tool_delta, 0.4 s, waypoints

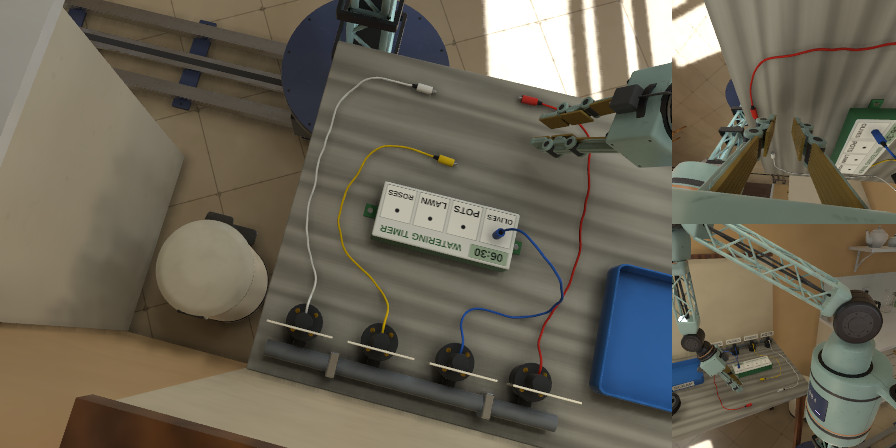R 363 954 354, -41 89 22, -42 3 -91, 34. Base. Camera 1036, 0 98 20, 100 0 0

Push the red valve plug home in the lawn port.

R527423518487449489500 B500500500
